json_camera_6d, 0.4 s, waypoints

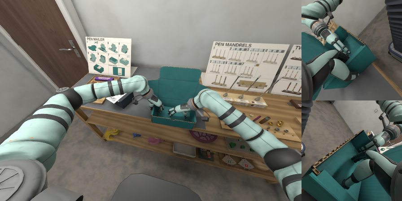R 158 92 586, 2 60 80, -98 -14 13, 81, tips 11 -8 104, 18 85 105, 4 87 105. L 28 61 598, -4 66 75, -98 -19 11, 21, tips 13 -25 104, 18 -57 105, 3 -58 105. Base. Camera 1354, -3 -67 -74
{"right": {"position": [0.158, 0.092, 0.586], "rotation": [-0.186, 0.789, -0.586, -0.982, -0.135, 0.130], "gripper": 0.081, "thumb": [0.011, -0.008, 0.104], "index": [0.018, 0.085, 0.105], "middle": [0.004, 0.087, 0.105]}, "left": {"position": [0.028, 0.061, 0.598], "rotation": [-0.214, 0.731, -0.648, -0.976, -0.190, 0.108], "gripper": 0.021, "thumb": [0.013, -0.025, 0.104], "index": [0.018, -0.057, 0.105], "middle": [0.003, -0.058, 0.105]}, "base": [0.000, 0.000, 0.000]}

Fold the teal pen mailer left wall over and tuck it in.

{"right": {"position": [0.158, 0.095, 0.590], "rotation": [-0.186, 0.787, -0.587, -0.982, -0.138, 0.127], "gripper": 0.067, "thumb": [0.014, 0.000, 0.105], "index": [0.018, 0.085, 0.105], "middle": [0.004, 0.084, 0.105]}, "left": {"position": [0.027, 0.063, 0.600], "rotation": [-0.215, 0.730, -0.649, -0.975, -0.194, 0.106], "gripper": 0.000, "thumb": [0.016, -0.048, 0.095], "index": [0.017, -0.040, 0.099], "middle": [0.004, -0.050, 0.102]}, "base": [0.000, 0.000, 0.000]}
